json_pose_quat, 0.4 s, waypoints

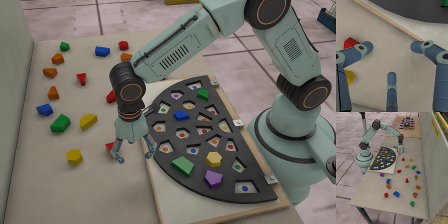R 531 45 78, 0 0 -100, 0 100 0, 69, tips 0 -43 146, 37 21 147, -37 21 147. Base. Camera 576 585 742, -19 -70 -69, -97 24 2
{"arm": {"position": [0.531, 0.045, 0.078], "rotation": [0.001, -0.001, 1.000, -0.002], "gripper": 0.069, "thumb": [0.000, -0.043, 0.146], "index": [0.037, 0.021, 0.147], "middle": [-0.037, 0.021, 0.147]}, "base": [0.000, 0.000, 0.000]}

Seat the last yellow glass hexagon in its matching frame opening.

{"arm": {"position": [0.686, -0.014, 0.060], "rotation": [0.031, 0.040, 0.999, 0.002], "middle": [-0.037, 0.021, 0.146]}}
